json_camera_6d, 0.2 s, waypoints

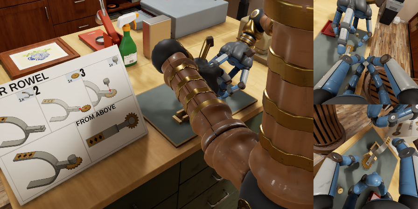R 207 -58 1033, -55 83 7, -65 -48 59, 64, tips 0 -42 179, 109 0 179, 0 42 179, 26 0 113. L 179 -30 892, 53 28 80, 80 -47 -37, 15, tips 0 18 179, 17 0 179, 0 -17 178, -18 0 179. Camera 1572, 0 -78 -62
{"right": {"position": [0.207, -0.058, 1.033], "rotation": [-0.524, -0.277, -0.805, -0.653, -0.476, 0.589], "gripper": 0.064, "thumb": [0.000, -0.042, 0.179], "index": [0.109, 0.000, 0.179], "middle": [0.000, 0.042, 0.179], "ring": [0.026, 0.000, 0.113]}, "left": {"position": [0.179, -0.030, 0.892], "rotation": [-0.271, -0.837, 0.475, 0.801, -0.470, -0.371], "gripper": 0.015, "thumb": [0.000, 0.018, 0.179], "index": [0.017, 0.000, 0.179], "middle": [0.000, -0.017, 0.178], "ring": [-0.018, 0.000, 0.179]}}

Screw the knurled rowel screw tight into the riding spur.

{"right": {"position": [0.267, -0.123, 1.052], "rotation": [-0.523, -0.285, -0.803, -0.654, -0.469, 0.593], "gripper": 0.065, "thumb": [0.000, -0.043, 0.179], "index": [0.109, 0.000, 0.179], "middle": [0.000, 0.042, 0.179], "ring": [0.026, 0.000, 0.114]}, "left": {"position": [0.181, -0.057, 0.930], "rotation": [-0.448, -0.644, 0.620, 0.828, -0.560, 0.017], "gripper": 0.001, "thumb": [-0.001, 0.007, 0.173], "index": [0.003, 0.001, 0.172], "middle": [0.001, -0.005, 0.172], "ring": [-0.002, 0.002, 0.170]}}
